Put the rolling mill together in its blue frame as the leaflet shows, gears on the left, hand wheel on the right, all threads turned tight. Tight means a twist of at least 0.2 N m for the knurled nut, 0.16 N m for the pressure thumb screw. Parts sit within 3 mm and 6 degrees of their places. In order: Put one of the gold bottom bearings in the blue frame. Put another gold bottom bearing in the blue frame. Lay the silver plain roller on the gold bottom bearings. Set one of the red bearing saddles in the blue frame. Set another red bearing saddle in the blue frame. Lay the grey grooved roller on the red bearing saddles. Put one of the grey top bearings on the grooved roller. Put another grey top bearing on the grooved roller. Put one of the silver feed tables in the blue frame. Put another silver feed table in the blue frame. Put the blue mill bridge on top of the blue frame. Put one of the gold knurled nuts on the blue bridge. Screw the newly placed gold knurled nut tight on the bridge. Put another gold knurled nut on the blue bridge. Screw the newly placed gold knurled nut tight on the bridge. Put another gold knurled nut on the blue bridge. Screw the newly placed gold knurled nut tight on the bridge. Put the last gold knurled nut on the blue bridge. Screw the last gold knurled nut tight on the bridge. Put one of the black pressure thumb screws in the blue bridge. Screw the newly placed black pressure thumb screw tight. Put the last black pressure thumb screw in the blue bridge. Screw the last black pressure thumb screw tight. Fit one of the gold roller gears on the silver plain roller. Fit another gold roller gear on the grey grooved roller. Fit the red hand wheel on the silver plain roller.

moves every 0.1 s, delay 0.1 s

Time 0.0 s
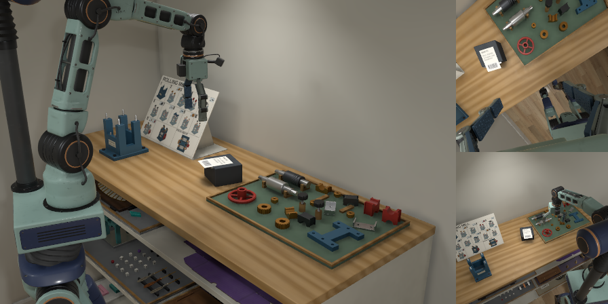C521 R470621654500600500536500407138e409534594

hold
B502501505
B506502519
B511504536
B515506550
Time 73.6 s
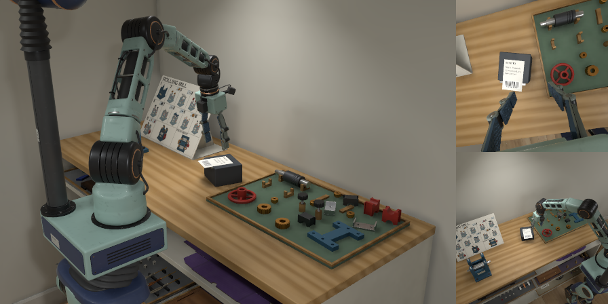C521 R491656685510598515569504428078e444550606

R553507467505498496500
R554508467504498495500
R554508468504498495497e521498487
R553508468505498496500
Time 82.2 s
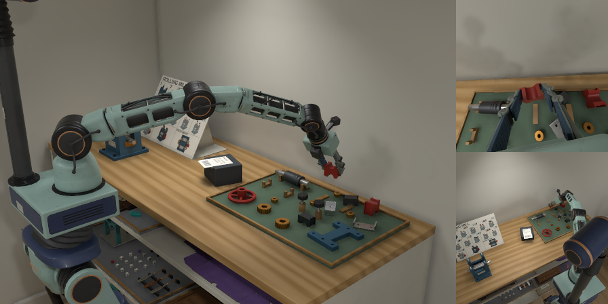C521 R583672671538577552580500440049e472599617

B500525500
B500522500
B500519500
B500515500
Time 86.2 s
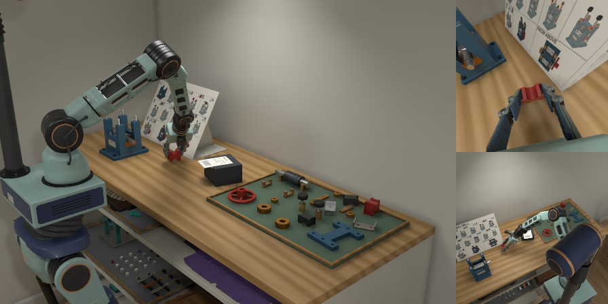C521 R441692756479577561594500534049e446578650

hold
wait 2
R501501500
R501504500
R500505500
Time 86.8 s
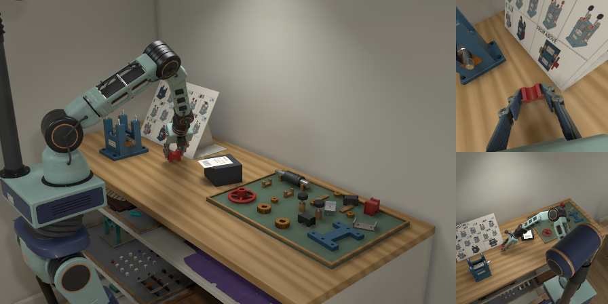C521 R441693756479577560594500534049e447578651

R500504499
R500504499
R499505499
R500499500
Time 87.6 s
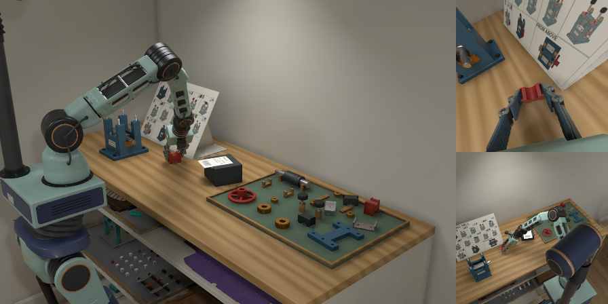C521 R441694756479577561594500534049e447579651

hold
R500500500500500500512
hold
hold
hold
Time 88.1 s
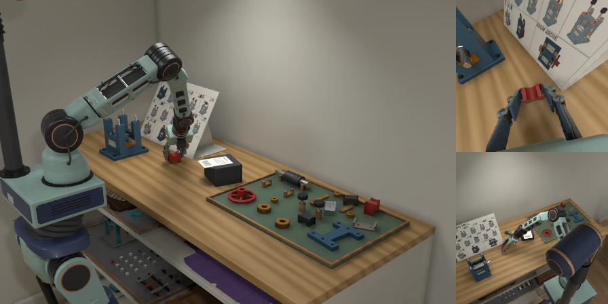C521 R441694756479577561594500534061e447579651

hold
hold
R501494495
R503486489
R508473480499502501500
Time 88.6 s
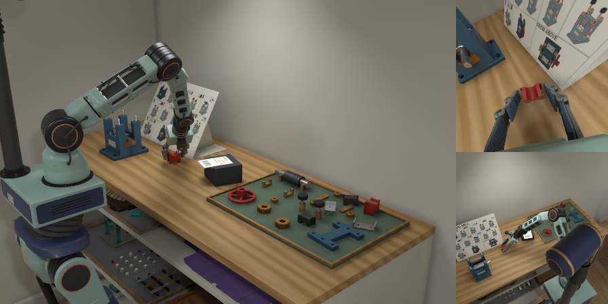C521 R441692754479577561594500534061e447577648

R510465474497505502497
R508466477492514503500
R504475485487524504494
R499488499485529505500
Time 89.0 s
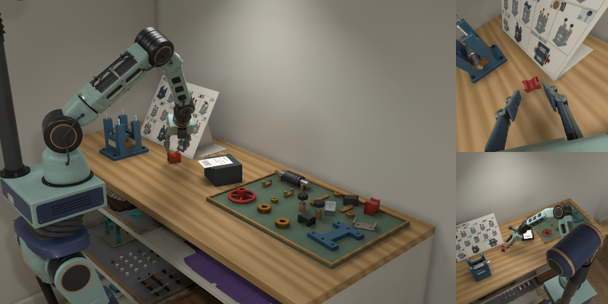C521 R445678744485581557598505518057e433559646

R497497508486532504497e442480542
R496502512487533503500e444490542
R496503513489535501497e443498542
R495504514491535499500e442503540
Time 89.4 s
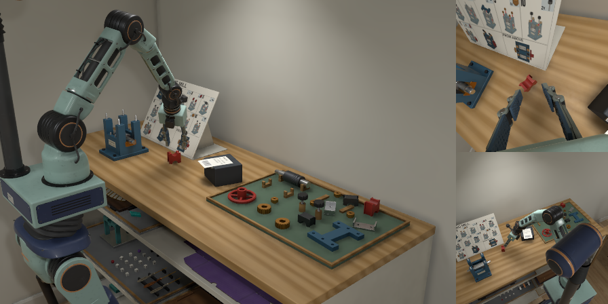C521 R444678747503591542594511469050e410554663

R495504513493535497497e441509539
R496504513495535496500
R496503513497534494500
R495502512499530494500
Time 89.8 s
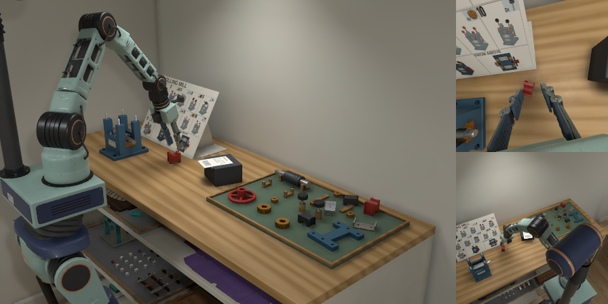C521 R442679752521594528570505429046e392557675

R496501510500524494500
R498501507500517495500
R498501505500511496497
R499500503501507497500
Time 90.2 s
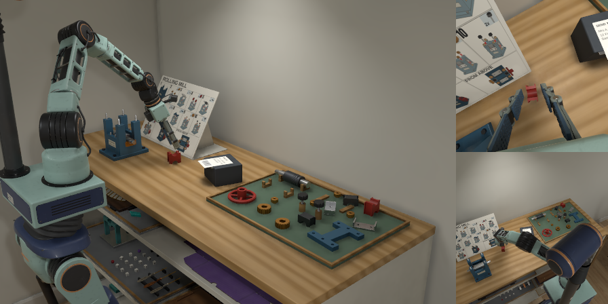C521 R440680756537592516538500408046e371568686

hold
R499500501500501499500
hold
R500501500500500500500
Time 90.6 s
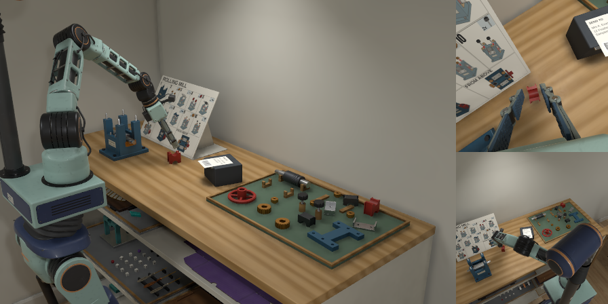C521 R440680756540591514534500406043e369569687

hold
R501500500
hold
hold
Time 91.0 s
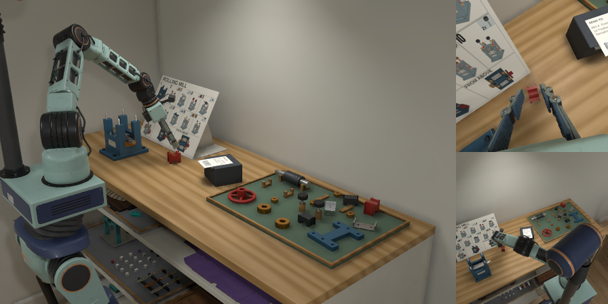C521 R440680756540591514534500406043e369569687

R499506500
R498513501
R498520501
R499523501
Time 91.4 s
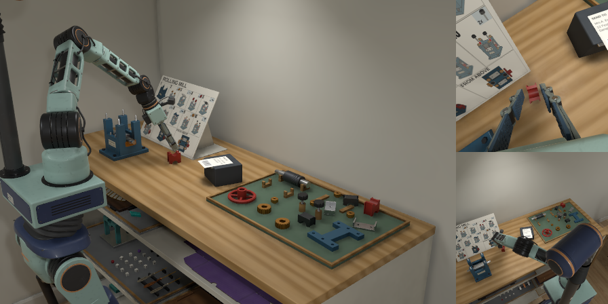C521 R439686757540591514534500406043e369572689

R499519500
R499512500
R500505500
hold
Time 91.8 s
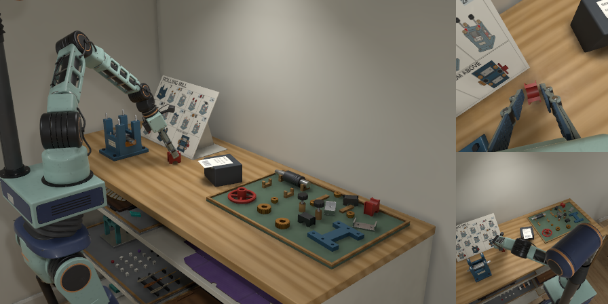C521 R439692757540591514534500406043e370575691

R500500500
R500500500500500500475
hold
hold
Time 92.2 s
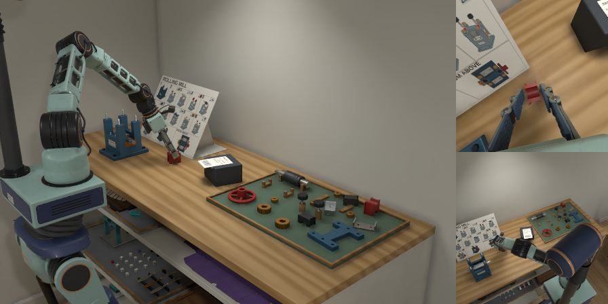C521 R439692757540591514534500406033e370575691

hold
hold
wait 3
R499493500
R497483501
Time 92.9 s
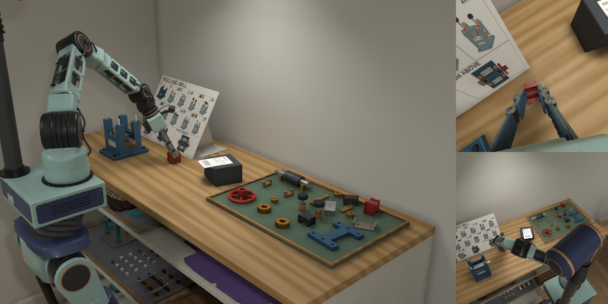C521 R439691757540591514534500406029e370575690

R491469506500499500500
R483458512500497500500
R475453516500496500500
R470451519500496500500
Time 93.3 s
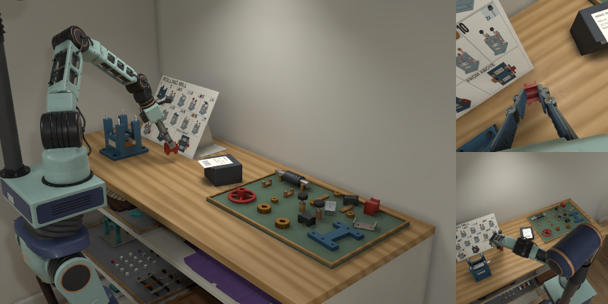C521 R433677760539591515537500407029e366567685

R469452519500496500500
R468452521500495500500
R467454521500494500500
R464457523500494500500
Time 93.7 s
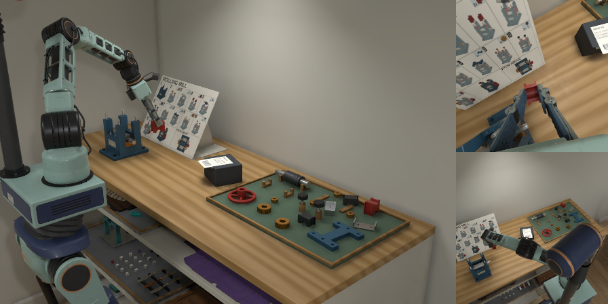C521 R419656769537591518543500410029e362562680

R461462525500494500500
R457469527501494500500
R454479529501493500500
R451489530500492500500
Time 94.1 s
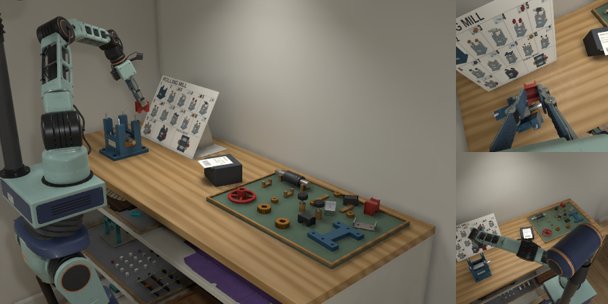C521 R402641780535591521551500414029e358564681

R450499531500492500500
R452506530501492500500
R461512524501493500500
R472515517501495500500
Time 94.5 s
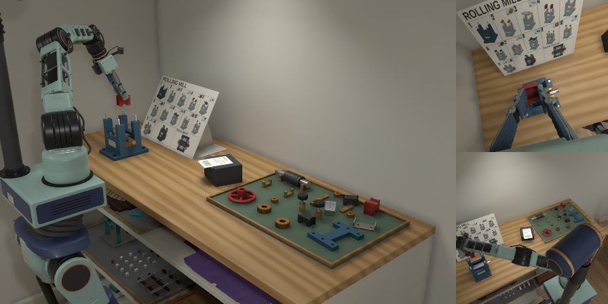C521 R380641793533591525561500421029e354576688

R485516510
R494514504
R499509501
R500505500
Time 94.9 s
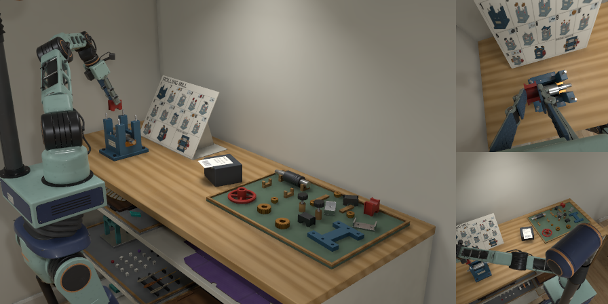C521 R374648796532591526563500423029e353580690

R500502499
hold
hold
hold
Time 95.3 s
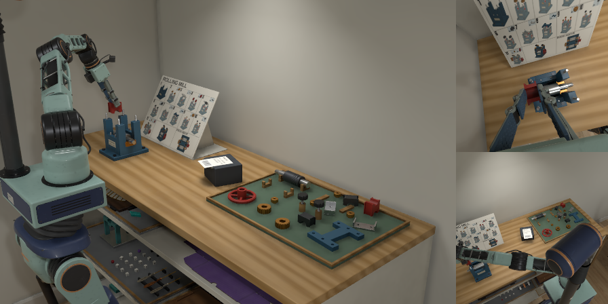C521 R374649796532591527563500423029e353580690

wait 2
R499502498
R498506497501499499500
R498508498
R498508498
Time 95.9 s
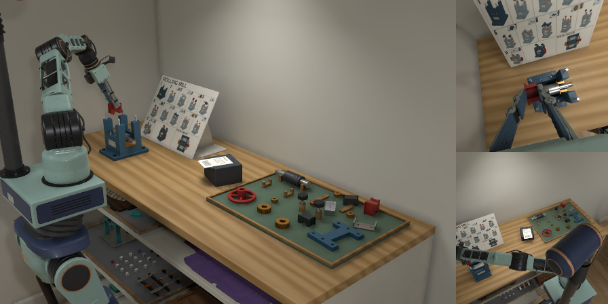C521 R374651796533590528564500423029e351579689

R499508499
R500508500e496505501
R500509500
R500513500
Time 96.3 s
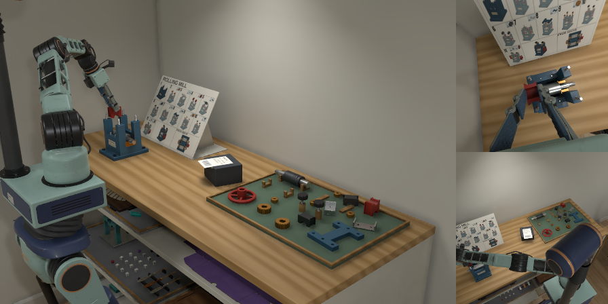C521 R374654796533590528564500423029e350580689

R500521500
R500526500
R500528500
R500526500
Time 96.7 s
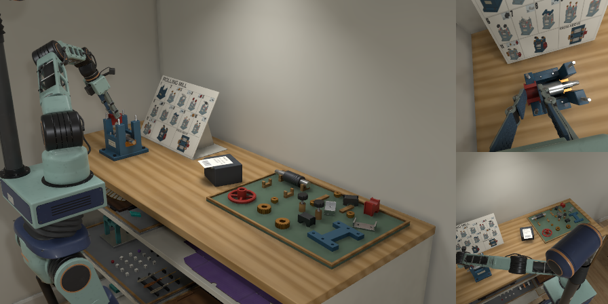C521 R374665796533590528564500423029e349585691

R500518500
R500512500
R500506500
R500504500
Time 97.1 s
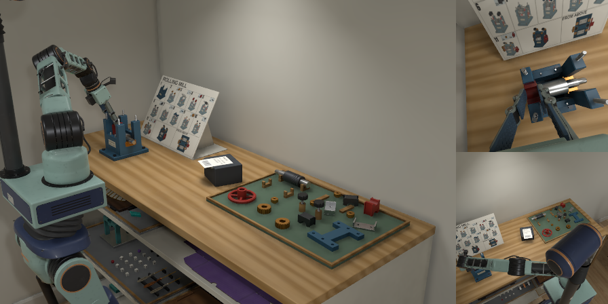C521 R374673796533590528564500423029e348587692

hold
R500501500
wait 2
R500502500500500500510
hold
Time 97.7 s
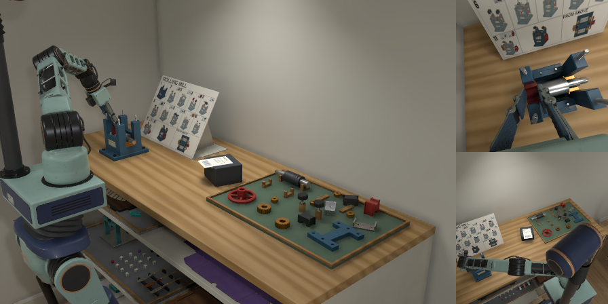C521 R374673796533590528564500423029e348588692

hold
hold
R499495499
R496486497
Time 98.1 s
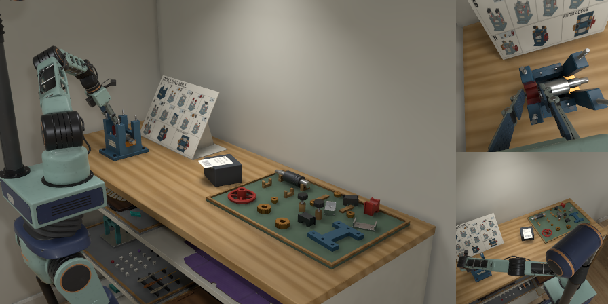C521 R374674796533590527564500423039e348587692

R492473494
R489459491
R490453492
R493455494
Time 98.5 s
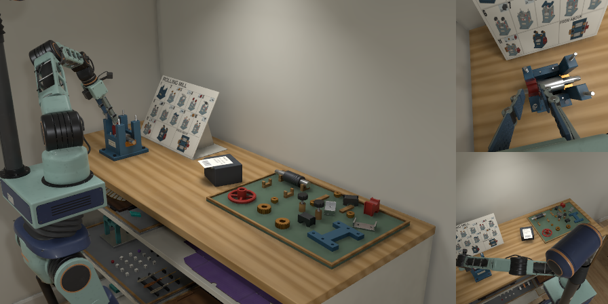C521 R370660793532590528564501423039e347578687

R498466498
R501477501
R502489501
R501496501
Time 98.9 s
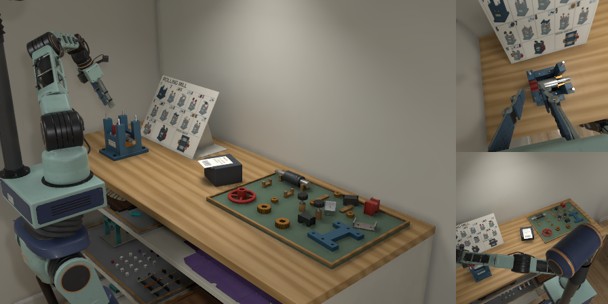C521 R369647792532590528564501423039e348575685

hold
hold
hold
B500499500
B500495500
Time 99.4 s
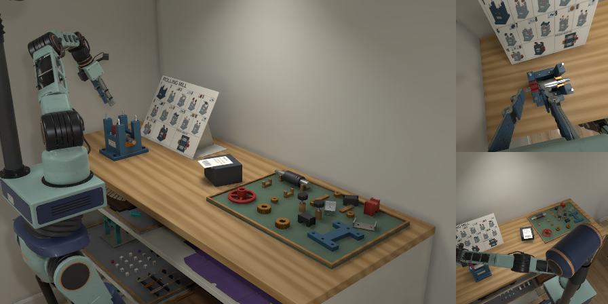C521 R369646792533590527564500423039e348575685

B500489500
B500482500
B500477500
B500473500
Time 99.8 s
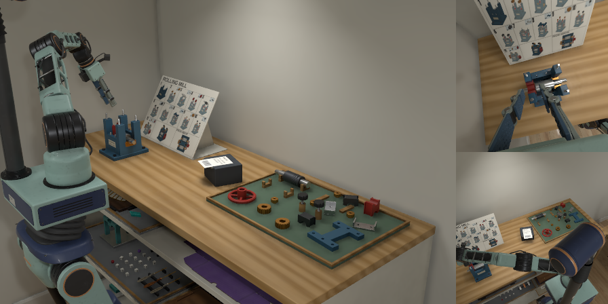C521 R373646788533590527564500423039e353575680

B500470500
B500467500
B500465500
B500465500
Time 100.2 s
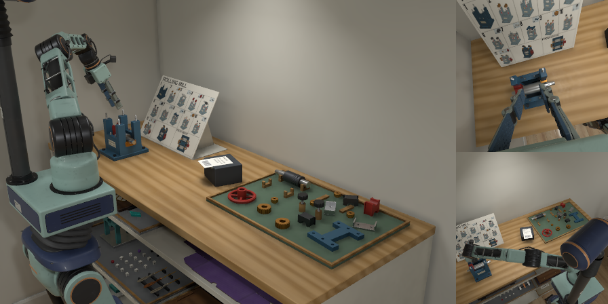C521 R382646777533590527564500423039e362575669

B500466501
B500468501
B500469500
B500472500
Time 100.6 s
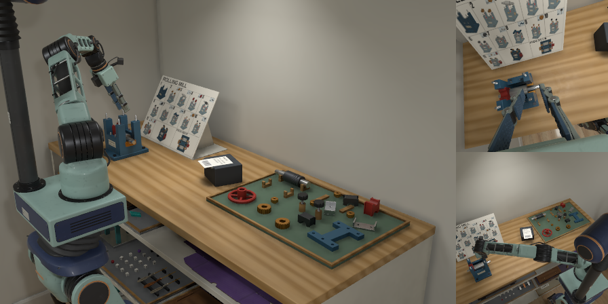C521 R390646767532590528564500423039e369575660

B500477500
B500482500
B500488500
B500494500
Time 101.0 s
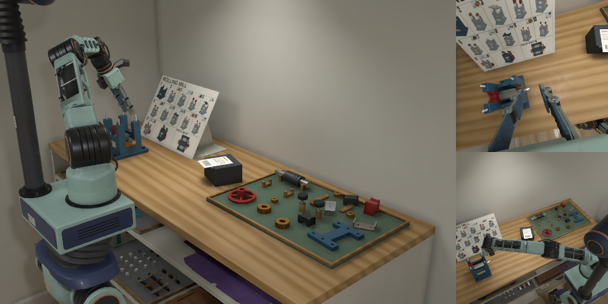C521 R396646759532590528564501423039e376575652

hold
hold
hold
hold
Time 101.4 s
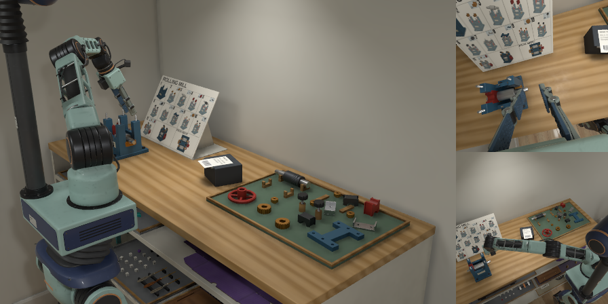C521 R397646757532590528564500423039e376575651

hold
Re505498500
Re510495501
R500500500e513495501
Re513495501
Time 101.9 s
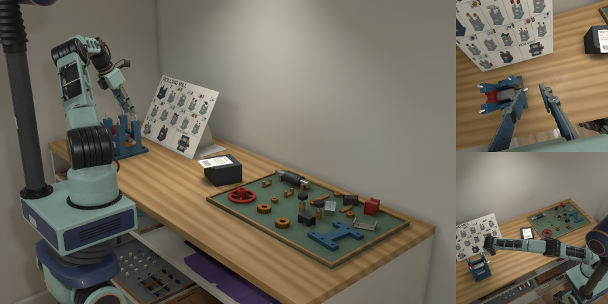C521 R397646757533590528564500423039e379574651

Re513496501
hold
hold
hold
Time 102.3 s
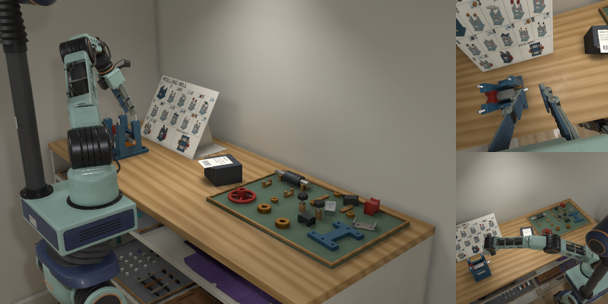C521 R397646757533590528564500423039e383573651

R507499495
R515498489
R528495480501499499500
R539493473502499499500
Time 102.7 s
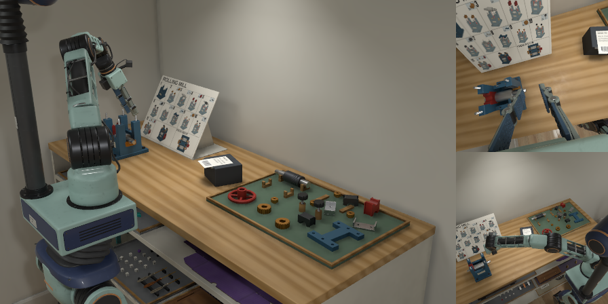C521 R402646754533590528564501423039e385566647

R546492467502499499500
R550492464501499498500
R551493463501499498500
R550493464501500498500
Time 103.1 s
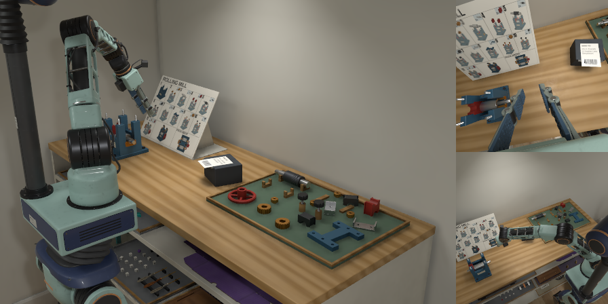C521 R420643742534589531566501425039e390554637

R550494464501500498500
R551495463501500498500
R551495463501500498500
R551496464501499498500
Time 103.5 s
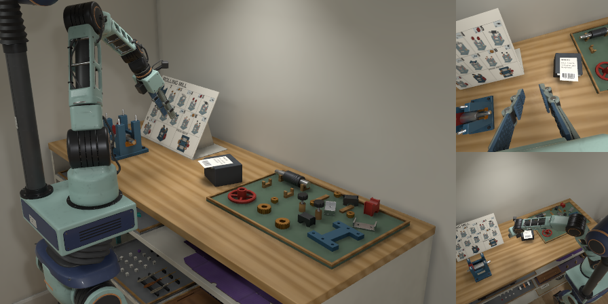C521 R445640724537586535566502425039e400542621

R550497464
R550498464501500498500
R551499464501500498500
R551500464501499498500
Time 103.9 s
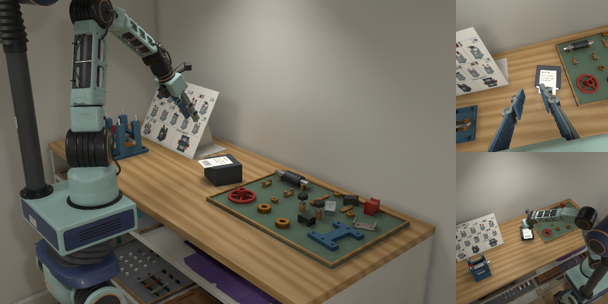C521 R467639708539585537567501426039e409537612

R551501464501499498500
R550502464502500498500
R550503464502500498500
R551504463501499498503
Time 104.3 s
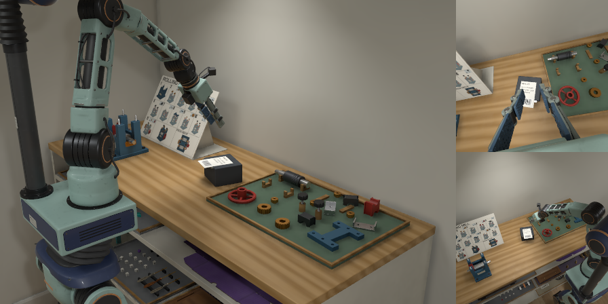C521 R490639692541582540568502427039e417535605

R549505465501499498500
R548507465502500498500
R548509465502500498500
R549510464501499498500
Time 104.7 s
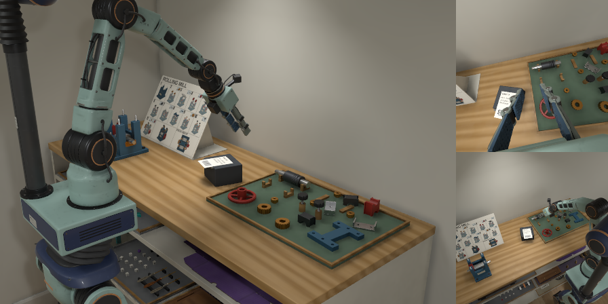C521 R509641679542580542569501428042e426536600

R549511464501499498500
R550512464502499498500
R549514464502499498500
R550516464502500498500
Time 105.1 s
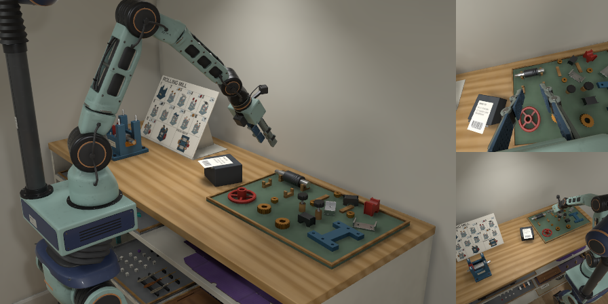C521 R533647661544578544570501429042e447542588

R549518466502500498500
R548519466502499498500
R548520465502499498500
R548520464502500498500
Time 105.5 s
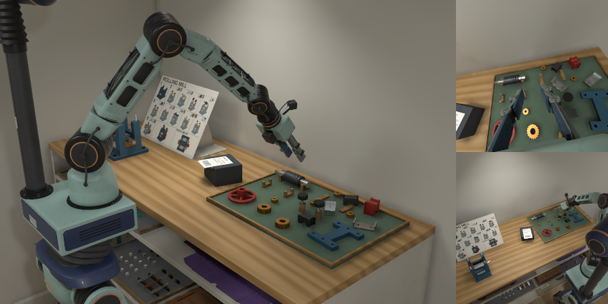C521 R554655646545576547571501430042e464553575

R548520465502500497500e530532475
R548520465502500497500
R547520466502499498500
R546520467501499498500
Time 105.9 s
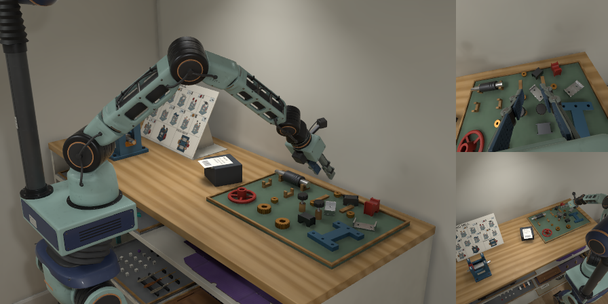C521 R573663632547574549572501430042e474564567

R541519473501500498500
R534518481501501498500
R524516491
R516513501
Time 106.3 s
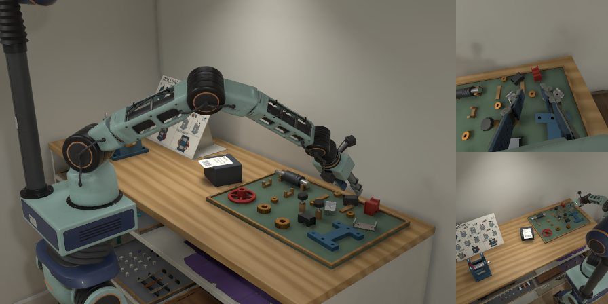C521 R593672620548572551572501431042e485583562

R509509505500500499500
R504505505
R501502503
R501500501
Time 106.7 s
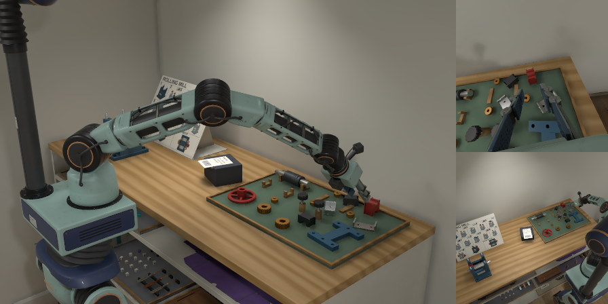C521 R596675621548571551573501431042e487587564

hold
R500500500
hold
hold
hold
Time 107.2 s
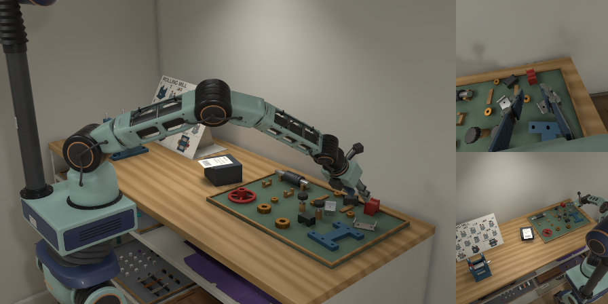C521 R596675621548571551572500431042e487587564

R505506504
R510513509
R515522516
R519525519501500499500
